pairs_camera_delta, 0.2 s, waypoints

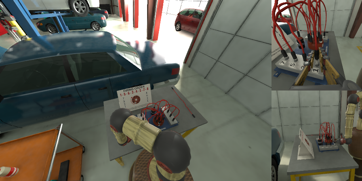R 112 369 904, 79 -13 60, 55 59 -59, 17. Base. Camera 1010, 0 -70 -71

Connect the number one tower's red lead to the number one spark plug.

position x=+0 y=+7 z=+6 rotation rx=-0.1 ry=-0.2 rz=+0.1 grip=-17 | base forward=+0 left=+0 turn_left=+0.0
